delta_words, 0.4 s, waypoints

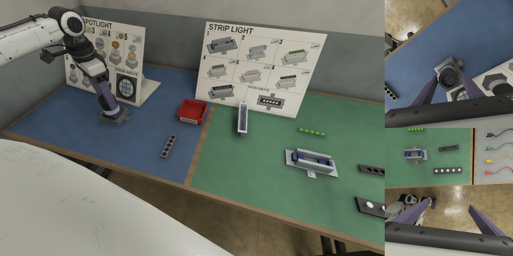R 503 240 -25, 0 100 0, 88 0 -47, 128. L -316 411 478, 0 100 0, -72 0 69, 71. Base. Head 28 50. Camera 495, 0 77 64, 100 0 0

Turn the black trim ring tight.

R right 0 L right 0 tipaway 0 close 23 B500500500
